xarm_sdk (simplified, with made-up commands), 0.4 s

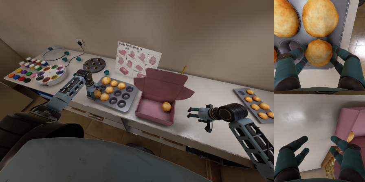R 429 -264 126, 24 17 -96, 0 99 17, 58, tips 18 -37 131, 19 37 131, -19 37 131, -19 -37 131. L 417 481 47, 0 2 -100, -100 6 0, 62, tips 18 39 132, 19 -39 132, -19 -38 132, -19 37 131. Base. Head 18 55. Camera 121 23 693, 54 18 -82, 31 -95 0
right.set_servo_cartesian([429.0, -264.4, 125.7, 169.9, 13.7, 177.8])
right.set_gripper_position(438)
right.move_thumb(18.3, -37.0, 131.3)
right.move_index(18.6, 36.7, 131.1)
right.move_middle(-18.6, 37.2, 130.8)
right.move_ring(-18.6, -36.8, 130.7)
left.set_servo_cartesian([417.5, 481.3, 47.4, -180.0, 1.4, -93.5])
left.set_gripper_position(470)
left.move_thumb(18.5, 38.7, 131.7)
left.move_index(18.6, -39.3, 131.5)
left.move_middle(-18.6, -38.1, 131.5)
left.move_ring(-18.6, 36.9, 131.3)
base.move(0.0, 0.0, 0.0)
head.move(18.0, 55.0)

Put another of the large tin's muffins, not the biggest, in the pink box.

right.set_servo_cartesian([429.1, -264.3, 125.8, 169.9, 13.7, 177.8])
right.set_gripper_position(441)
right.move_thumb(18.3, -36.7, 131.1)
right.move_index(18.6, 37.1, 130.9)
right.move_middle(-18.6, 37.3, 130.7)
right.move_ring(-18.6, -37.1, 130.6)
left.set_servo_cartesian([418.2, 480.9, 93.6, -179.9, 2.5, -93.5])
left.set_gripper_position(431)
left.move_thumb(18.5, 36.7, 130.7)
left.move_index(18.6, -35.9, 131.5)
left.move_middle(-18.6, -37.3, 131.5)
left.move_ring(-18.6, 35.2, 131.3)
base.move(0.0, -0.2, 0.0)
